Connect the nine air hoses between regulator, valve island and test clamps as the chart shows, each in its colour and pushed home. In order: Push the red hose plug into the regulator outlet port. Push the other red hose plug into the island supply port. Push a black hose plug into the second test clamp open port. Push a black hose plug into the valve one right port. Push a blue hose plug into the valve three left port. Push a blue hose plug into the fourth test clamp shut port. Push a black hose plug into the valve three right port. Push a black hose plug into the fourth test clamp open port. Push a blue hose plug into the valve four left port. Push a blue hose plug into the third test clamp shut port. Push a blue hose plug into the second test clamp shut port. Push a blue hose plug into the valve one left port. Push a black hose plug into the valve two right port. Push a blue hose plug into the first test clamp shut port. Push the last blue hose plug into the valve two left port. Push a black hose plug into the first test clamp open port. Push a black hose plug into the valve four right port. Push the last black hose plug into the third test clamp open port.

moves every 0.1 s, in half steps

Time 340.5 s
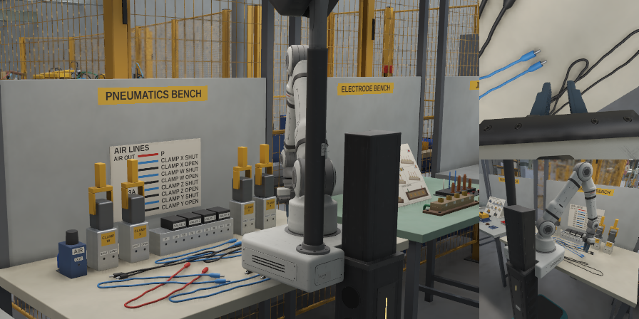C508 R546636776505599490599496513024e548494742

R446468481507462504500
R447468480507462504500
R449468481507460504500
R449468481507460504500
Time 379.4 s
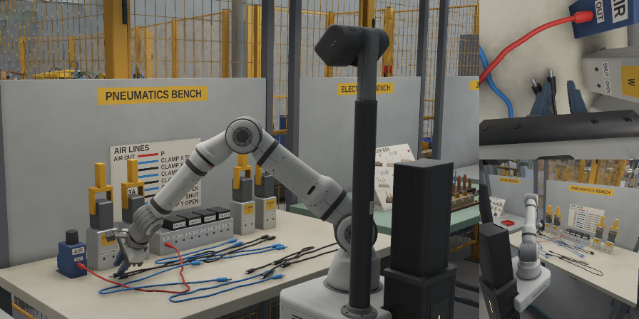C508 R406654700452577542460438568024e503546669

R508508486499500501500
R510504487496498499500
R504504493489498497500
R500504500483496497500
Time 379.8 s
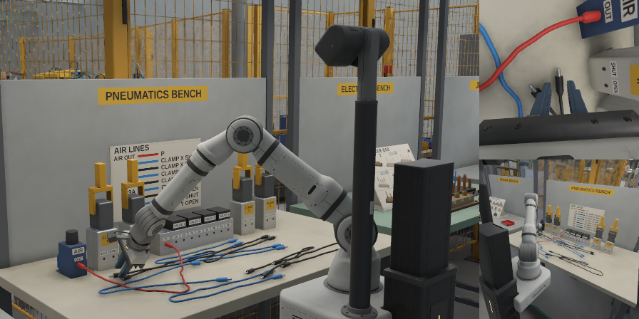C508 R407655698452580537459442571024e504546669

R497504506479494496500
R497504509477494498500
R496504507476496496500
R497504506473496496500
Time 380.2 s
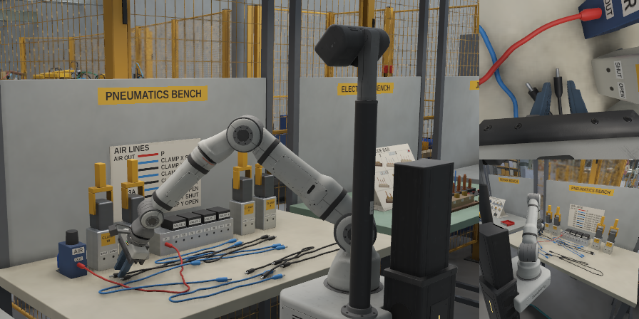C508 R406656699453586521455456578024e504546674

R500504503473496496500
R500504503470496496500
R500504500467496496500
R499506499463496498500
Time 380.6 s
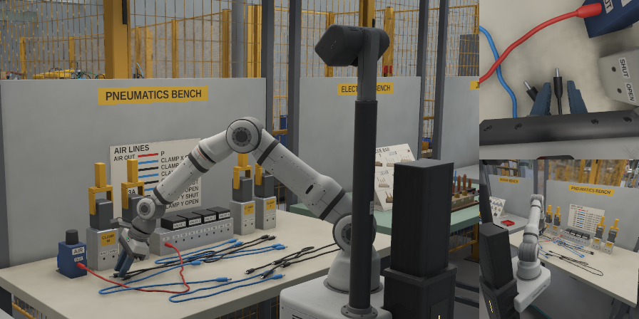C508 R406657699455589501452475584024e504547680

R499506499462496496500
R499504499463496498500
R499504499469498498500
R500506500479500499500
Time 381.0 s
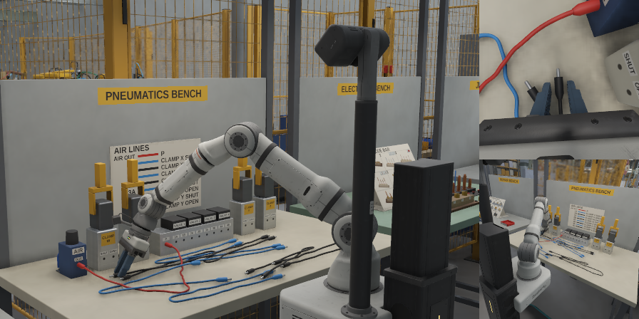C508 R406658699457588478450497586024e503552687

R499506499487500499500
R501506499494500500500
hold
R500506500500500500500
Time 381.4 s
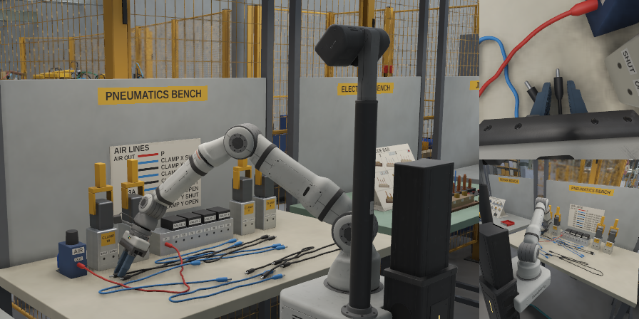C508 R406658699457587475450500587024e502553689

hold
hold
R501506499501500499475
hold
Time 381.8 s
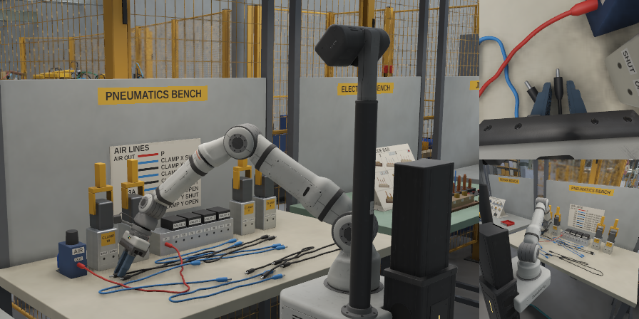C508 R406658699457587475450500586019e502553689

hold
hold
hold
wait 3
R501486501500502500500
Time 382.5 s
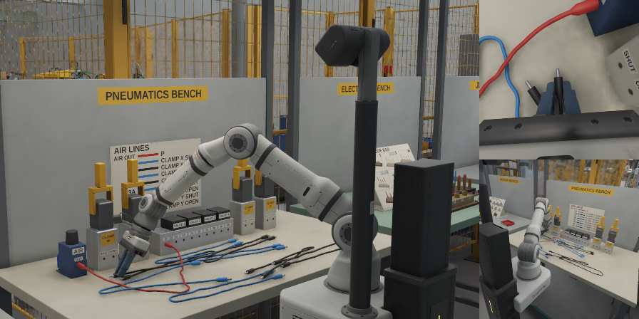C508 R406658699457587475450500586012e502553689

R504460504500506500500
R510428510500516500500
R517414514501524499500
R523434519501532499500
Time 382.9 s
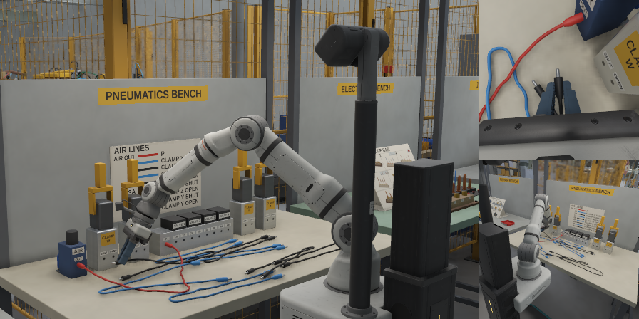C508 R408646701455587479459501591012e508545687

R529464525500536500500
R530488529500538500500
R530494529501540499500
R530498529503540500500
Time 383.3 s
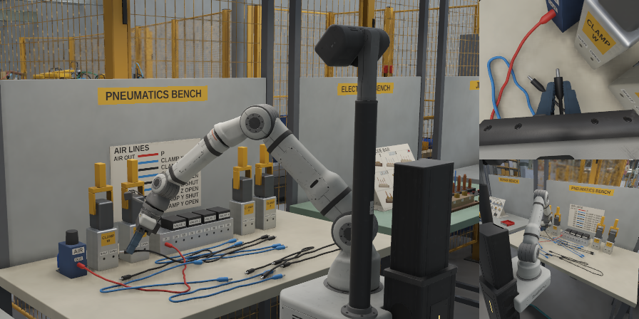C508 R414641707451587492485501599012e515538685

R532500528501540501500
R530500529500540500500
R530500529500540500500
R530498529500540500500
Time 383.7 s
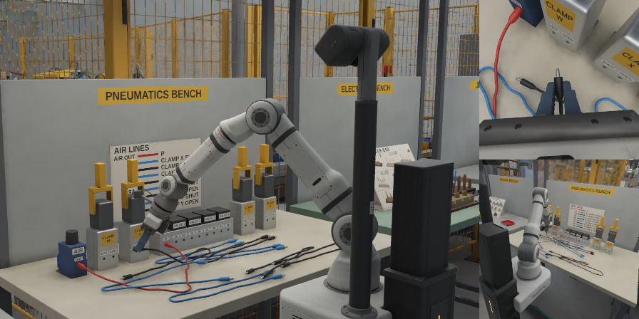C508 R420641713451587507514500599012e519534684

R532498528500540500500
R532498528501540499500
R530498529501540499500
R530500529500540500500
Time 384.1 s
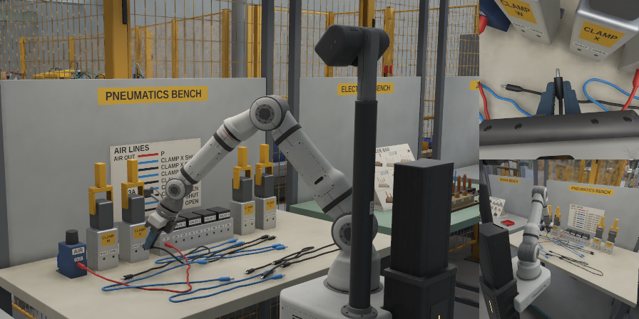C508 R427641719455587521541500591012e521532682

R530500529500540500500
R529504531500540500500
R520512534500538500500
R499532538500530500500
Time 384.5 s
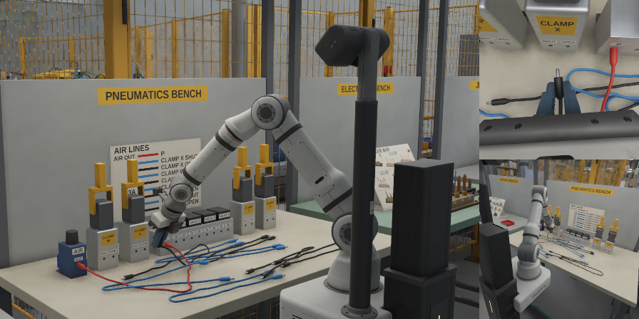C508 R432642725462587532565500576012e522531682

R480546541500522500500
R472540537500514500500
R478522529
R488508516500502500500
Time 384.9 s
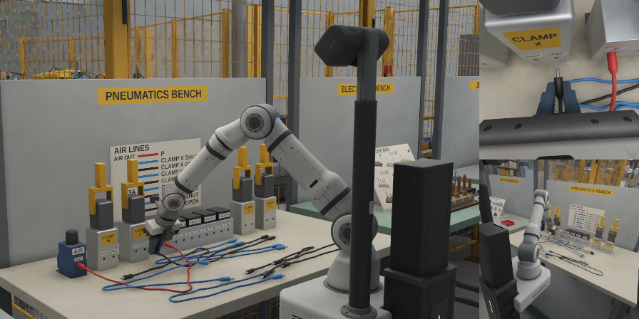C508 R428649733466587536573500568012e514539686

hold
hold
hold
hold
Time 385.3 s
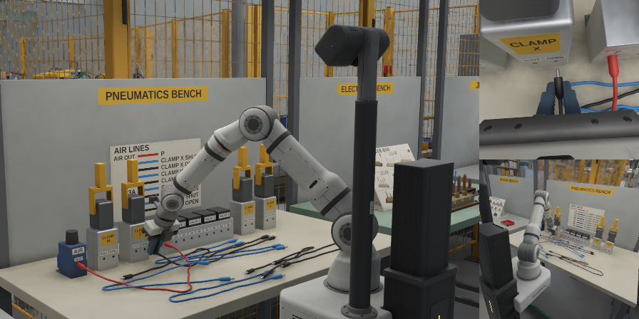C508 R427650733466587536573500568012e514539687

hold
R492498506501500501500
R483496514
R481498517
R486500514
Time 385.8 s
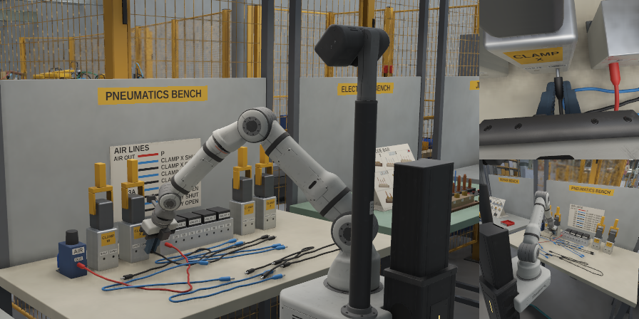C508 R424650736466587537573500568012e512541688

R492498509501500501500
hold
hold
hold
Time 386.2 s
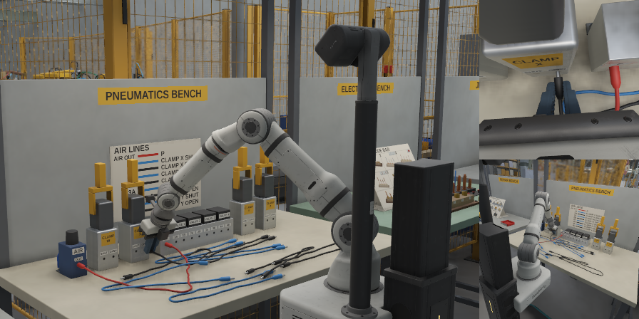C508 R424650736466587537573500568012e512542688

R490498510
R485498516
R482498519
R481498520
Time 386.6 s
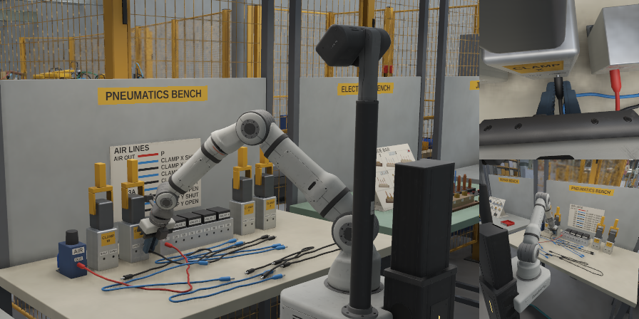C508 R423650738467587536573500568012e511543689

hold
hold
R496498504
R503498497
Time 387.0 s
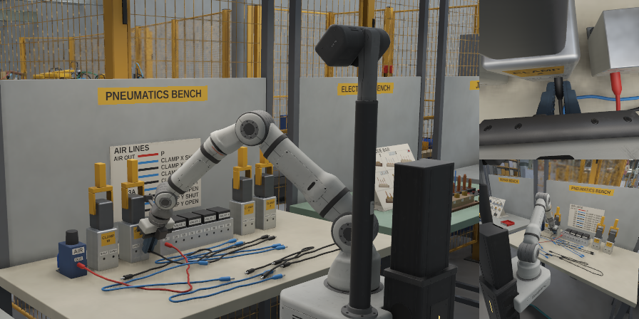C508 R422650738466587537573500568012e511543689

hold
R504496496
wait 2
R504496496500500500512
hold
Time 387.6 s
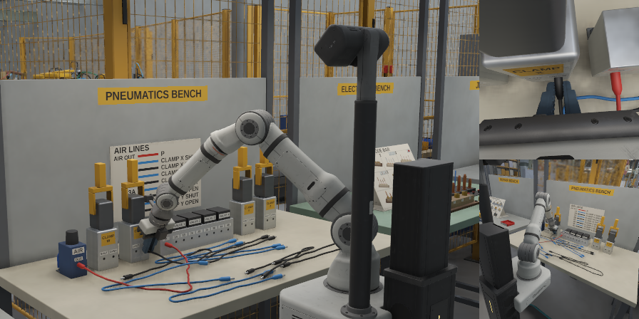C508 R422650738465586537573500568012e511543689

hold
R503496497
hold
hold
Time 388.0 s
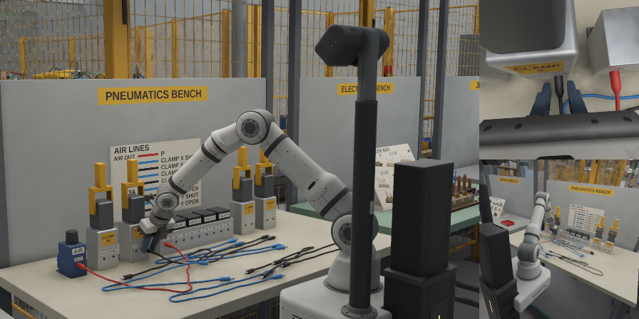C508 R423649738465586537573500568024e511542689

R503488497
R507468493
R511444486500496500500
R514422477500492500500
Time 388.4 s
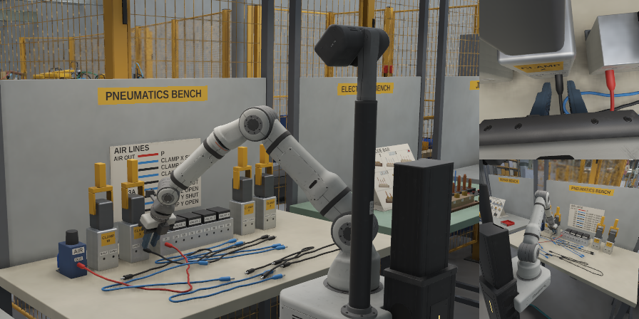C508 R424644736465586537573500569024e515539687

R509430473500482500500
R501464470500470500500
R494496472499464499500
R491506472499460499500
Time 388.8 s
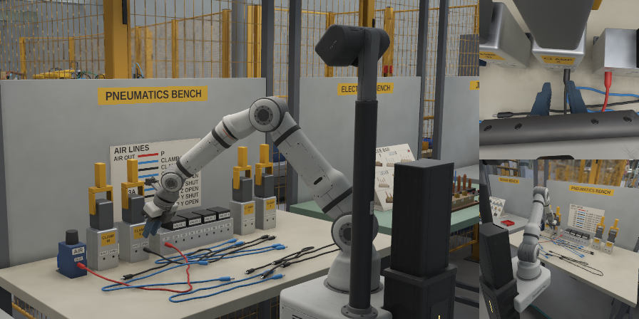C508 R425635730459586530559500581024e521533685

R491506472500460500500
R491506472500460500500
R491508472500460500500
R492508473500458500500
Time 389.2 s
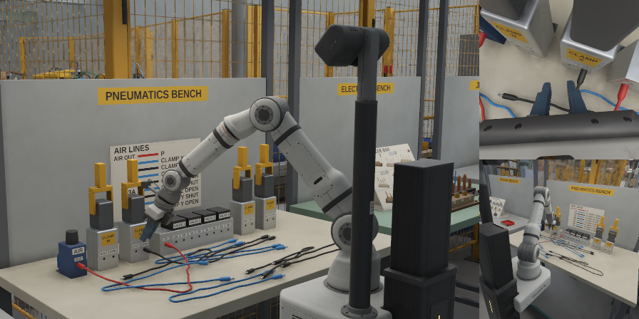C508 R423636724453586517533500594024e521533685

R492508473500458500500
R491506472500458500500
R490508470500458500500
R492506470500458500500
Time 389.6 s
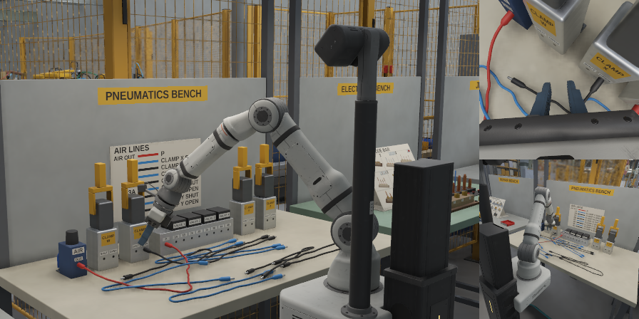C508 R421638718450586502504500600024e520534687

R492508470500460500500
R491508472500460500500
R491508472500460500500
R492506473500460500500
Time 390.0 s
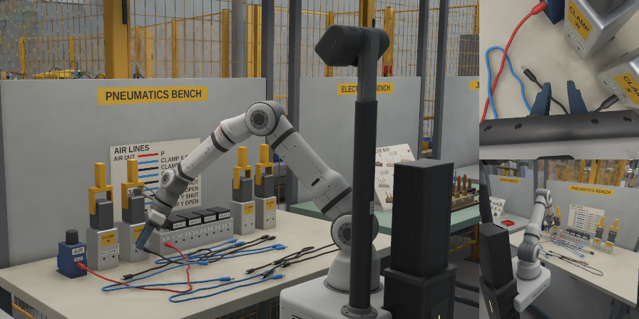C508 R419639712451586488475500597024e518536689

R494508472499458499500
R494506472499458499500
R492508473500460500500
R494508472500460500500
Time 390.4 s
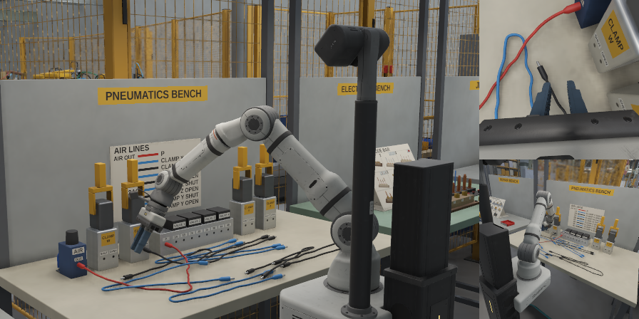C508 R417641707457587474448500585024e514540690

R492508473500462500500
R493506476500464500500
R495504479500470500500
R497504483499478499500
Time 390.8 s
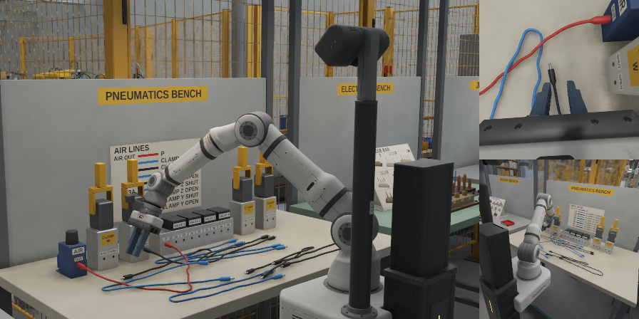C508 R416642702466587464428500569024e510545691

R498502490499488499500
hold
hold
R498512490500498503500
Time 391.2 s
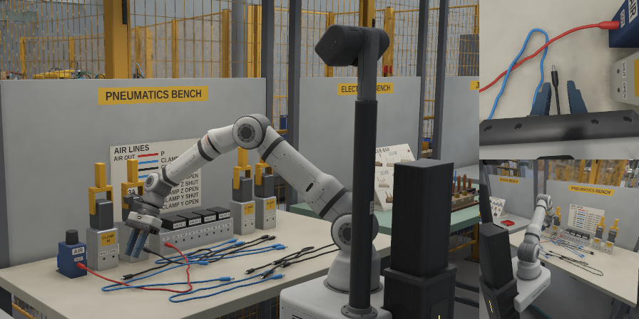C508 R416643700468587462424500565024e509546691

R495528482499496504500
R494546472496494504500
R494554472496496504500
R495552482497498503500
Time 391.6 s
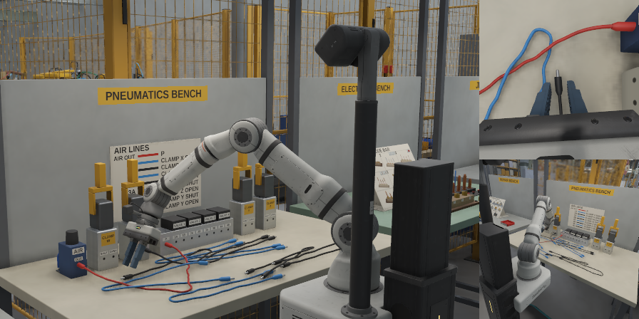C508 R415651695467585459422499562024e506549691

R498540493
R501530499
R501520499
R501510499
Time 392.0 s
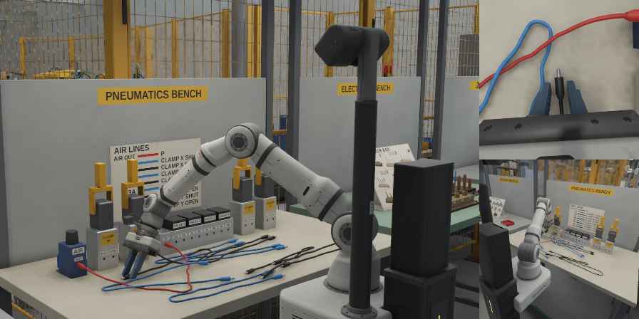C508 R415658694466585459422499562025e504553692

R500506500
hold
hold
R500506500500500500475
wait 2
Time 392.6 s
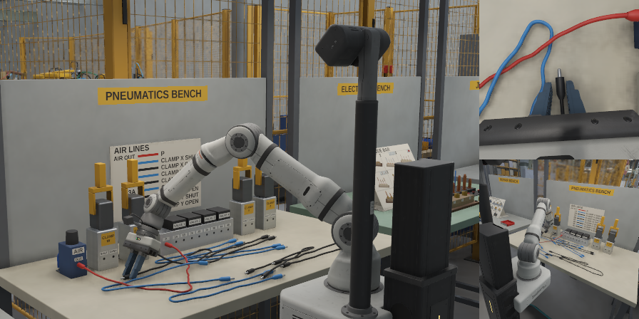C508 R415658694467584458421500562017e503553692

hold
hold
hold
R499494501
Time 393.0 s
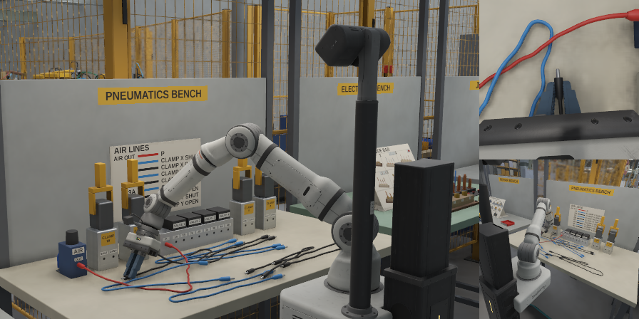C508 R415658694467584458422500562012e503553692

R500476503503504500500
R506446508501512499500
R513420515500520500500
R520422528500528500500
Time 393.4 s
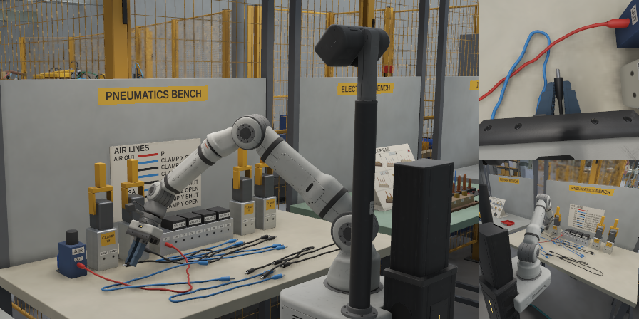C508 R416646697462585462428499570012e508546690

R530448538501534499500
R538474545501536499500
R540490547501538499500
R540496550501538499500
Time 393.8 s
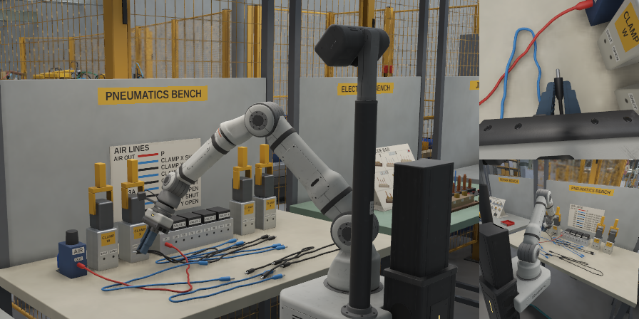C508 R424641706455585474450499586012e518537690

R543500550501538496500
R543500550501538496500
R542500549501538499500
R542500549501538499500
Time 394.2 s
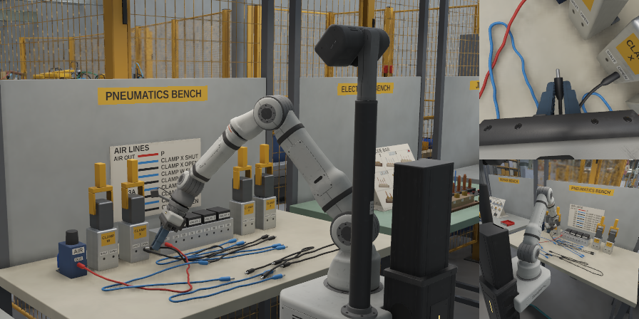C508 R433641717450586488475500597012e524532690

R543500550500538497500
R543500550500538497500
R543500550501538499500
R542500549501538499500
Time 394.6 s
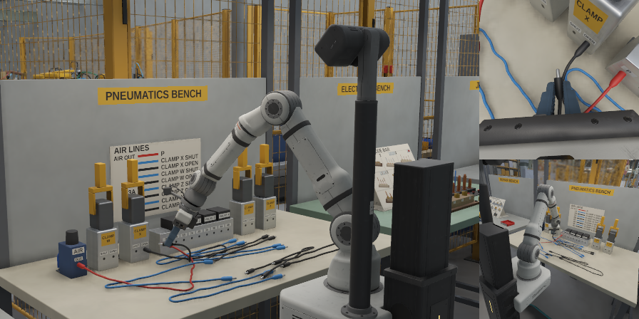C508 R441641727450587501502500600012e530529691

R542500549500538497500
R543502550500538497500
R542500552500538497500
R543500550500538497500
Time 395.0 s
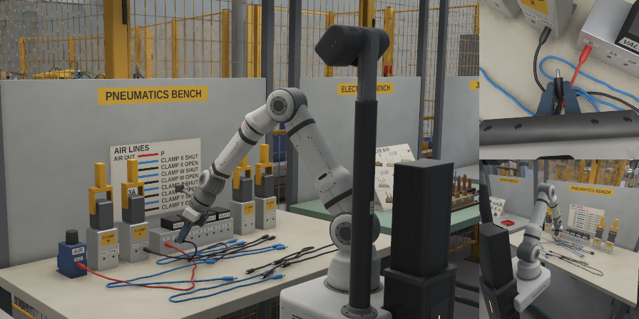C508 R450641738454587514530500595012e534527692

R542500549500538497500
R542500549501538499500
R543500550501538499500
R539504552499538499500
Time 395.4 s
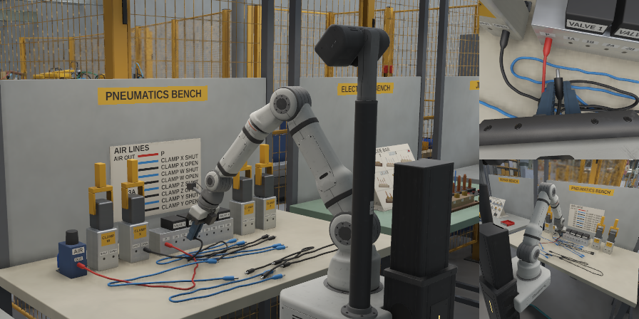C508 R459641748460588526554500584012e536526693

R531510552499536499500
R514524549499532499500
R492540545500526500500
R478542540500518500500
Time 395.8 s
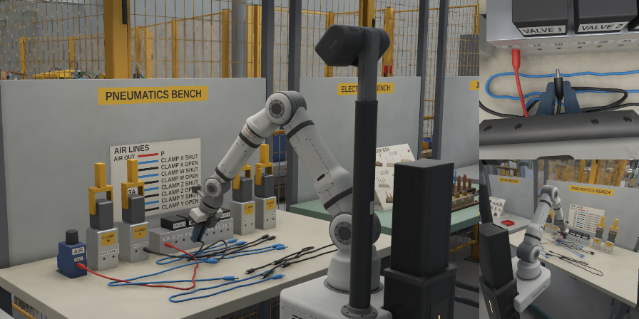C508 R460647758467588533571500570012e533529697

R475530532501510499500
R482514522
hold
hold
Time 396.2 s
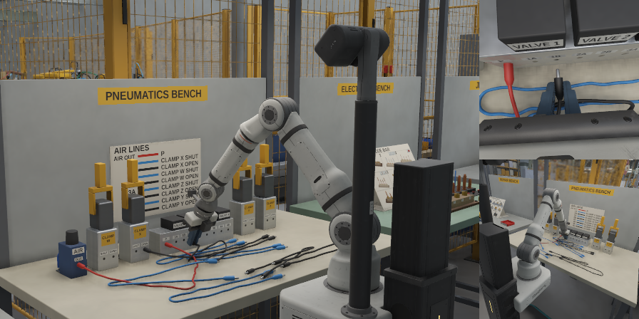C508 R457650762468588534573500568012e529534701

hold
R490498510499500501500
R481498520
R479498522
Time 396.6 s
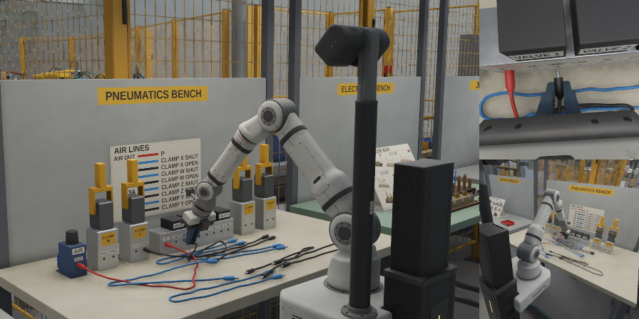C508 R454650764468589534573501568012e528535702

R483498517
R492498511501500501500
hold
hold
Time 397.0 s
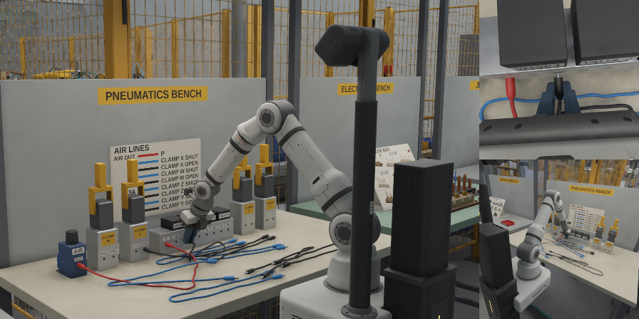C508 R453650766468589534573501568012e527536703

hold
hold
R494498509
R489498514
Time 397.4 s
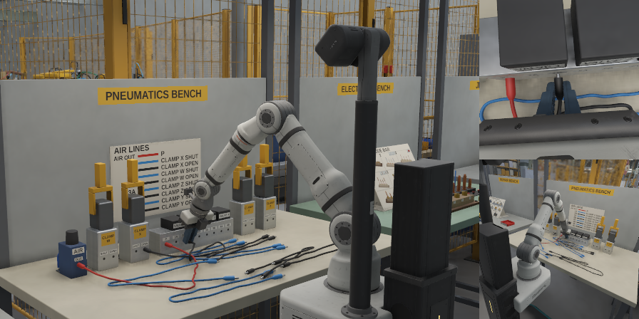C508 R453650766468589533573501568012e527537703

R483498520
R481500523
R482500522
hold
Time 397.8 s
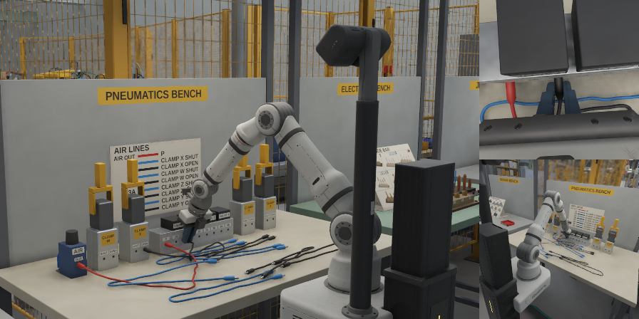C508 R452650767469589533573501568012e526538704

hold
R492498511
R496498507
R500498503
R504498499
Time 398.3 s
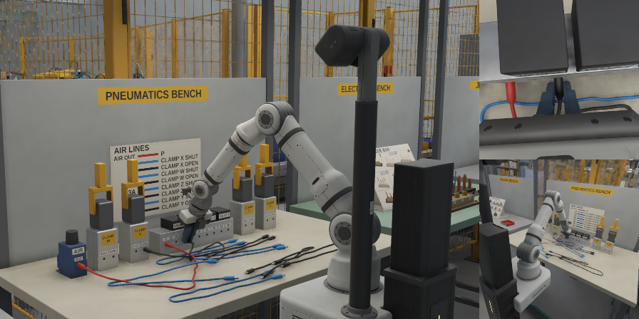C508 R452650767468589533573501568012e526537704

hold
hold
R504498499501500499512
hold
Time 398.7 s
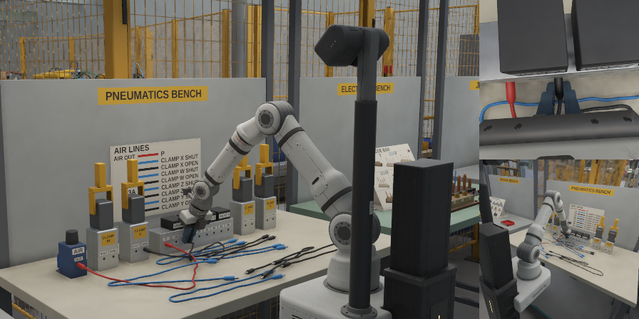C508 R452650767468588534573500568012e526537704

hold
hold
R501496499
R503480494
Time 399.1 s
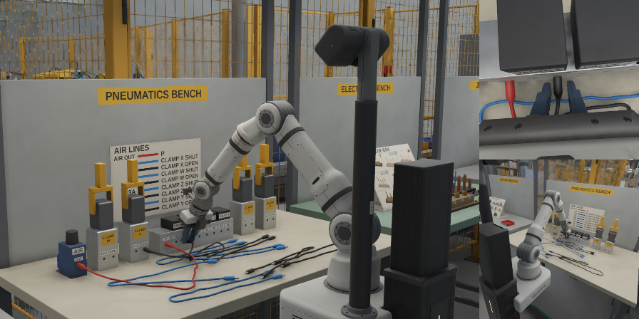C508 R452650767468588534573500568024e526537703

R510458490500502500500
R518432487500506500500
R524420487500510500500
R531440497500520500500
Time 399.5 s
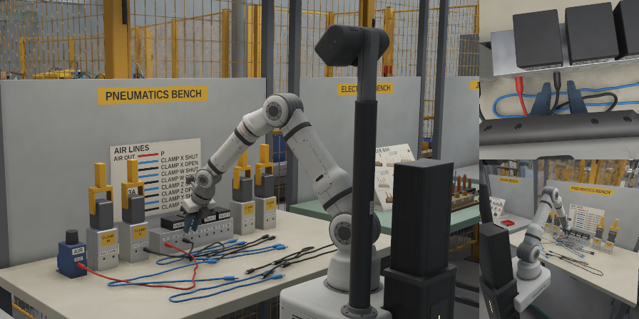C508 R456638764469588536576500565024e533530698

R534472508500532500500
R534494516500538500500
R533500518501540501500
R534500516501540501500
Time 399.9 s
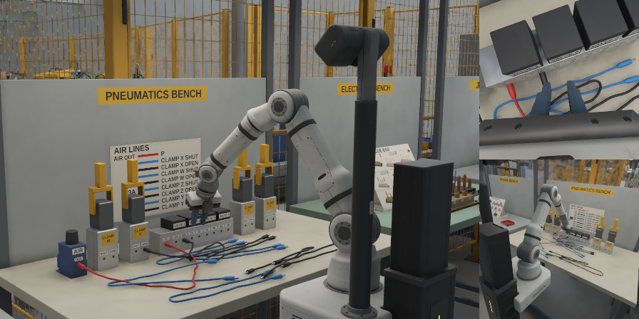C508 R463634767478588542590501544024e535528696

R534500516501540499500
R533500518501538499500
R533500518501538499500
R534500516500540500500
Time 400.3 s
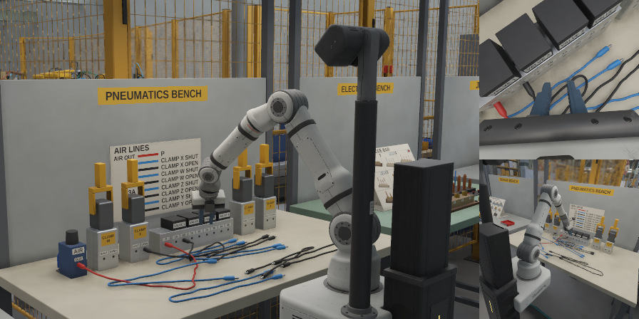C508 R470634770491588547598500518024e534528697

R534500516500540500500
R534500516503538500500
R534498516503538500500
R534498516501540499500
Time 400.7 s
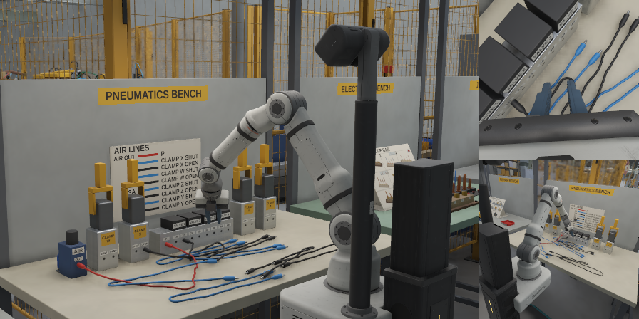C508 R477634774505587549599500490024e534529698

R534500516501540499500
R534502516501538499500
R534500516500538500500
R534498516500540500500
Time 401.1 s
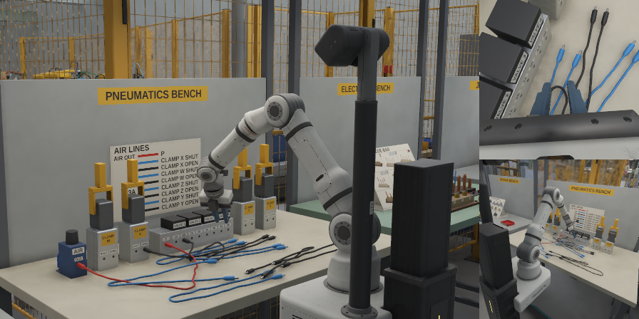C508 R484634777519587546593500462024e532531701

R534500516501538499500
R531500514501536499500
R527500512501532499500
R521498510500524500500
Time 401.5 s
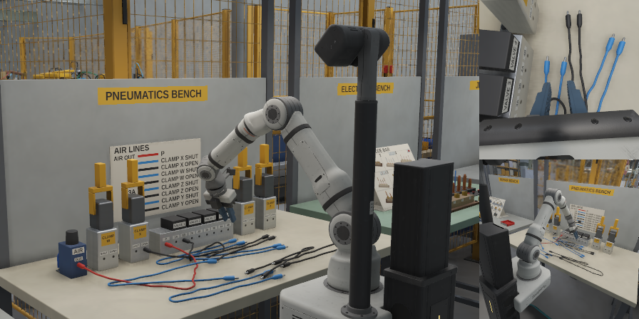C508 R491634780530587540579500439024e532534705

R516500507500516500500
hold
hold
hold
